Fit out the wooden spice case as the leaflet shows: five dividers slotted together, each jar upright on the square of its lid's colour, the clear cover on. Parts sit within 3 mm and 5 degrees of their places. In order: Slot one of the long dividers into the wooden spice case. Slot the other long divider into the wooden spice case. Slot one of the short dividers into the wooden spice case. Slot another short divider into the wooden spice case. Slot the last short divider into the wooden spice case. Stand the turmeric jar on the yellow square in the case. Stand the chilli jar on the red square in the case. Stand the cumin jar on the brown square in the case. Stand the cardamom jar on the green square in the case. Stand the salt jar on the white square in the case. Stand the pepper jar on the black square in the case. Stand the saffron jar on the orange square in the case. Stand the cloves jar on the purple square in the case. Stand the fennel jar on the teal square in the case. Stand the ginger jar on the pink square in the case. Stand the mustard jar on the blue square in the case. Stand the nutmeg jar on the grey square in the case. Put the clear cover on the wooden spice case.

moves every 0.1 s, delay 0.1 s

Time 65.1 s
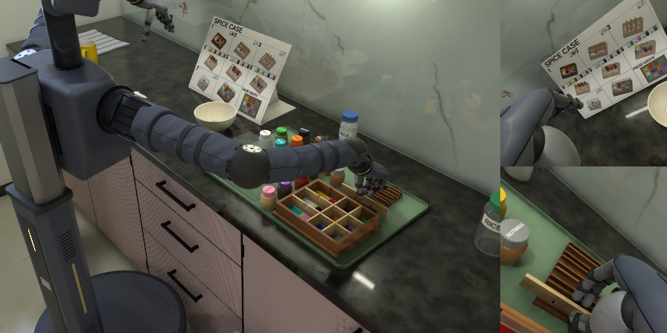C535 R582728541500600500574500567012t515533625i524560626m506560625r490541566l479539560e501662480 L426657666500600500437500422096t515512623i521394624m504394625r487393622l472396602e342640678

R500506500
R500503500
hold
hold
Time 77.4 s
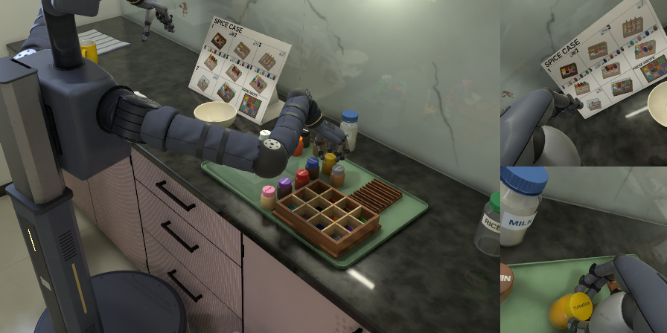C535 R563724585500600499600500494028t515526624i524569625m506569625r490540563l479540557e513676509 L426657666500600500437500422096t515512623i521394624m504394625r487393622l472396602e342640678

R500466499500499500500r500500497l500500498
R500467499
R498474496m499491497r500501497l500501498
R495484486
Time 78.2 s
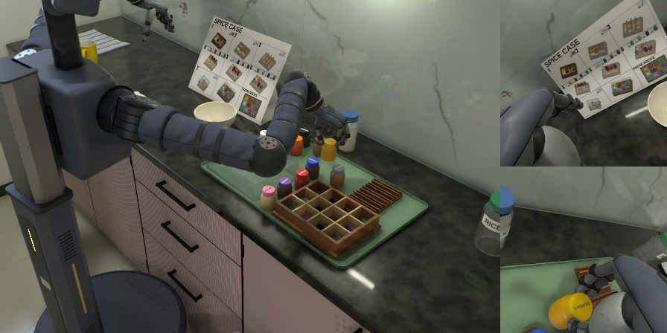C535 R559706574500600500600500494028t515525624i524568625m506568625r490541557l478541552e511669499 L426657666500600500437500422096t515512623i521394624m504394625r487393622l472396602e342640678

R485504455
R487507461500501501500
R489509469r499501499
R493510481
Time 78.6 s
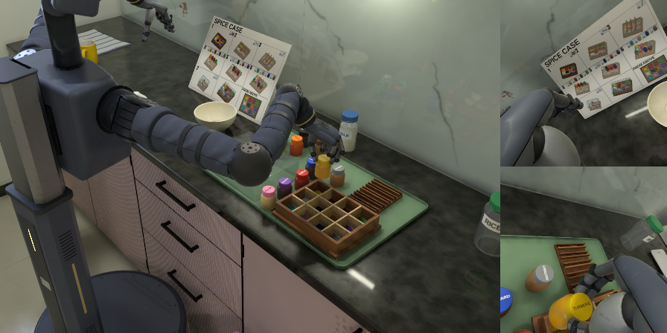C535 R553708555500600500600500493028t515525624i524568625m506568625r490542556l478542551e501660480 L426657666500600500437500422096t515512623i521394624m504394625r487393622l472396602e342640678

R497510492
R500507498
hold
hold
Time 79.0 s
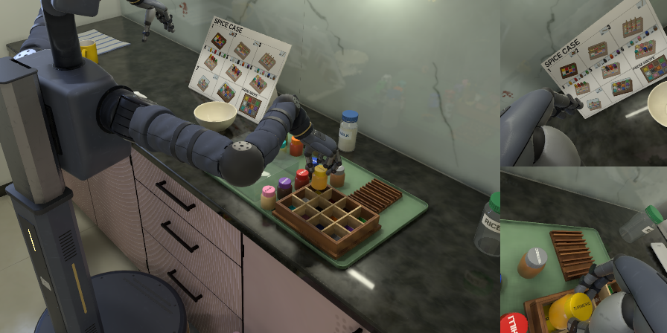C535 R551712550500600500600500493028t515525624i524568625m506568625r490543556l478542551e498657475 L426657666500600500437500422096t515512623i521394624m504394625r487393622l472396602e342640678

R499499500
hold
R499502500
R499506500500500499500
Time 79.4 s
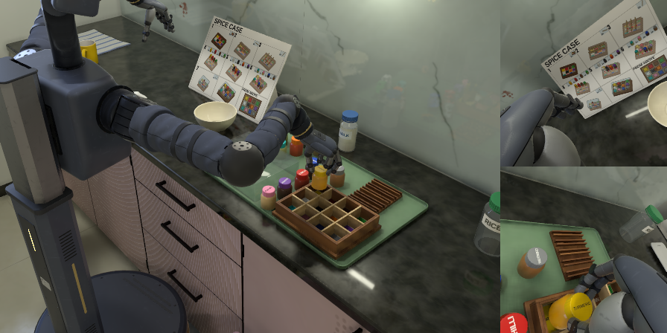C535 R551712550500600500600500493028t515525624i524568625m506568625r490543556l478542551e498657475 L426657666500600500437500422096t515512623i521394624m504394625r487393622l472396602e342640678

R499512500
R500517500
R500518500
R500515500
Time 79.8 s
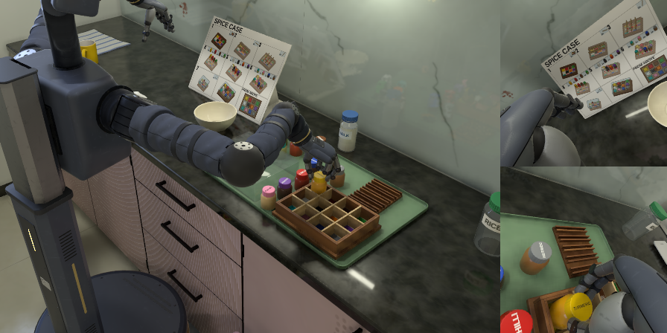C535 R551718549500600500600500493028t515525624i524568625m506568625r490543556l478542551e498657475 L426657666500600500437500422096t515512623i521394624m504394625r487393622l472396602e342640678

R499511500
R500506500
hold
hold
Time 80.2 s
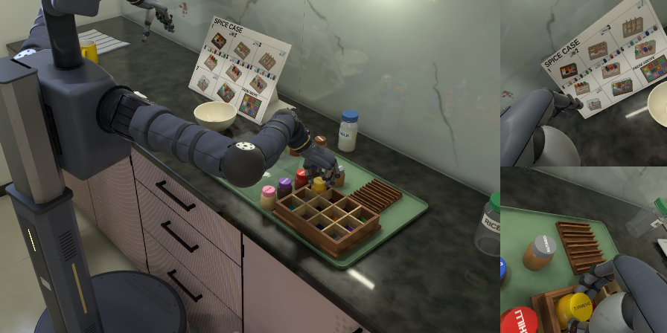C535 R551722550501600500600499493028t515525624i524568625m506568625r490543556l478542551e498658476 L426657666500600500437500422096t515512623i521394624m504394625r487393622l472396602e342640678

hold
Rt501513497i499494499m500493498
R500501500500499500500t500504499i500498499m500498499
Rt500499500i500501500m500501500
R500499500499501500500t500498500i500502500m500502500
R500493500t500497500i500503500m500503500
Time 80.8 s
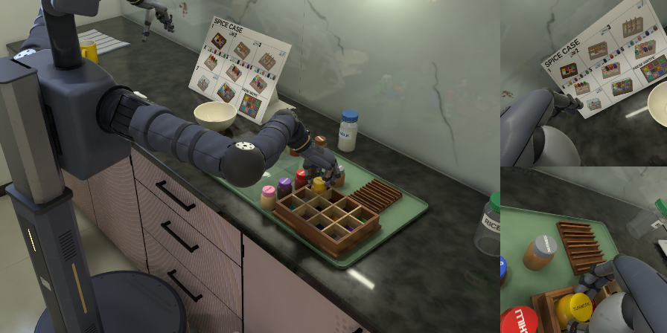C535 R551722549501600500600499493031t515523624i524569625m506569625r490543556l478542551e498658476 L426657666500600500437500422096t515512623i521394624m504394625r487393622l472396602e342640678

R499487501500499500500t500496500i500504500m500504500
R495485505500495500500t500493500i500508500m500508500r500500503l501498503
R491485512500490500500r500499504l500499503
R486490519500486500500r500498507l500498505
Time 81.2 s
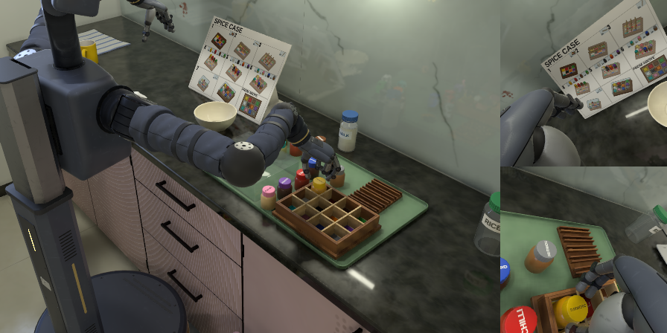C535 R549717551501600499600499498044t515518624i524576625m506576625r490542558l478541553e498657476 L426657666500600500437500422096t515512623i521394624m504394625r487393622l472396602e342640678

R482496524500484500500r500500504l500499503
R483501524500485501500r500500503
R486505520501487501500r500500502l501500502
R490507513501490500500r500500502
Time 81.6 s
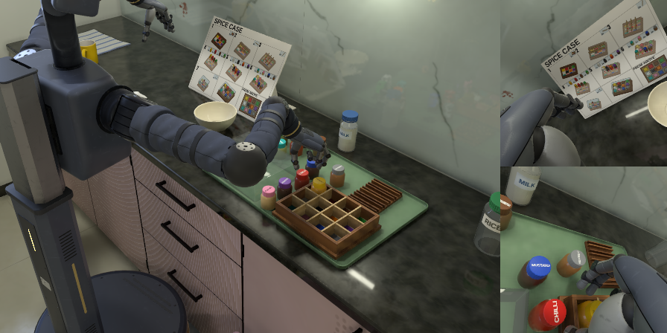C535 R542715561500600499598500521048t515515624i524578625m506578625r490541563l478540557e499659477 L426657666500600500437500422096t515512623i521394624m504394625r487393622l472396602e342640678

R494507507500494500500r500500502
R498504502500497500500l500500502
Rr500499501
Rr500499501
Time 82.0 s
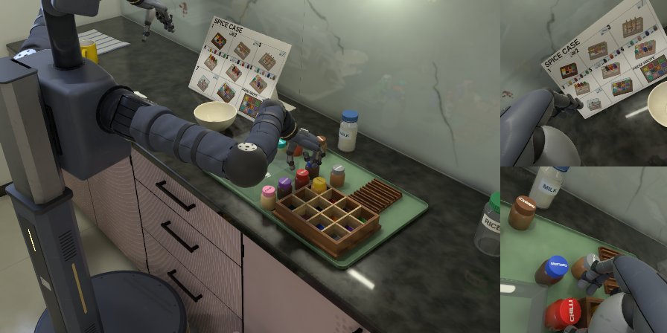C535 R540718564500600500596500529048t515515624i524578625m506578625r490541565l478539559e500659478 L426657666500600500437500422096t515512623i521394624m504394625r487393622l472396602e342640678

R500500500
R500501500t500504500i500496500m500496500
R500507500t500505500i500495500m500495500
R499514500t500505500m500495500
R499515500t500504500i500496500m500495500
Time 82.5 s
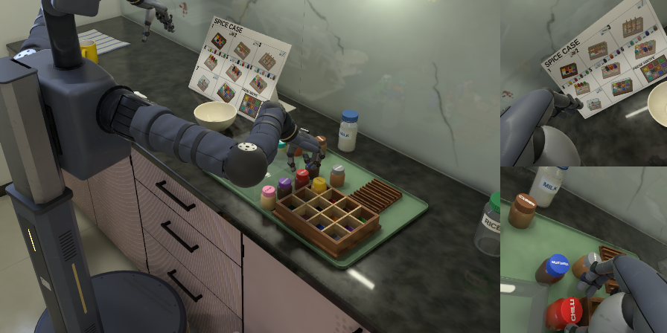C535 R540720564500600500596500529041t515519624i524574625m506574625r490540566l478539560e500659478 L426657666500600500437500422096t515512623i521394624m504394625r487393622l472396602e342640678

R500513500t500504500i500496500m500495500
R500508500t500504500i500496500m500495500
Rt500504500i500496500m500495500
R499501500t500499500i500496500m501500500
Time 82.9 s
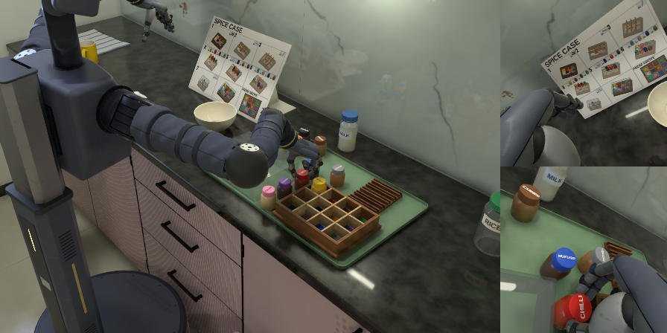C535 R540725564500600500596500529032t515523624i524570625m506569625r490540566l478539560e500660478 L426657666500600500437500422096t515512623i521394624m504394625r487393622l472396602e342640678

Ri500496500
Rt500505499i500499500m500497499
Rt501513497i499498499m500494498r500500498l501500498
Rt501512498r500500497
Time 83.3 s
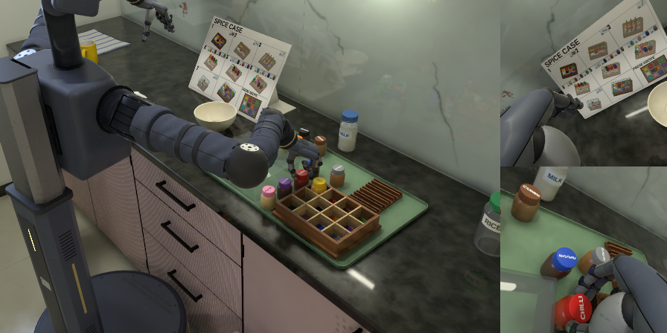C535 R540725564500600500596500529030t515523624i524568625m506568625r490540566l478539560e500660478 L426657666500600500437500422096t515512623i521394624m504394625r487393622l472396602e342640678

R500499500t501512498i499496499m500494498r500500497l501500497
R500491500t501512498i500495499r500500497
R500481500m499493498r500500497l501500498
R500470500t500512497r500500497l501500498
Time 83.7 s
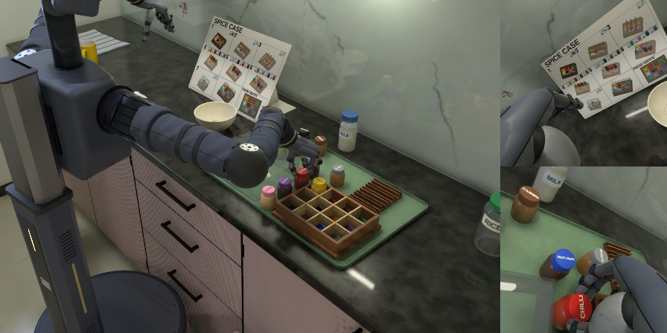C535 R540722564500600500596500529029t515524624i524568625m507568625r490540562l479539556e500660478 L426657666500600500437500422096t515512623i521394624m504394625r487393622l472396602e342640678

R501462499500501500500t500513497i499494499r500500497l500500498
R502464497500502500500t501515496i499493498m500492497l500500498
R505471493500504500500t501517496m500491497r500501497l500500498
R515480483500508500500l500501498
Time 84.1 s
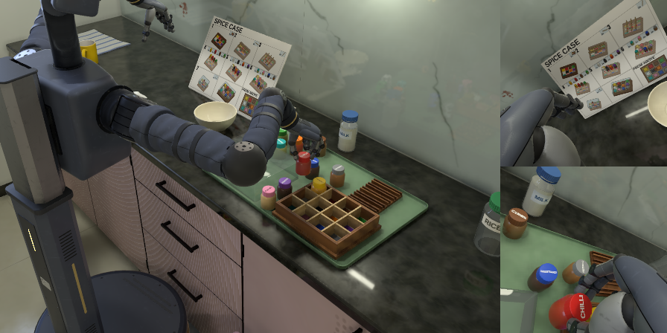C535 R541708563500600500596500526028t515525624i524568625m506568625r490540559l479540554e499658477 L426657666500600500437500422096t515512623i521394624m504394625r487393622l472396602e342640678

R524487471500513500500
R529492464500515500500e492496489
R530496462500515500500t501516496r500501499l500501499
R527500466500514500500
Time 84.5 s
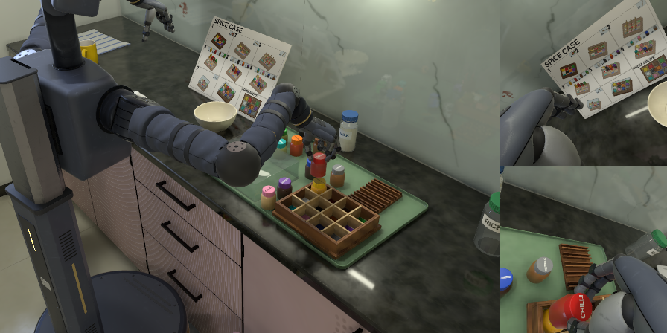C535 R551702550500600500600500507028t515525624i524568625m506568625r490541557l478541552e496656473 L426657666500600500437500422096t515512623i521394624m504394625r487393622l472396602e342640678

R522504472499512500500
R513512483499507500500r499502499
R505519493500503500500
R501520499
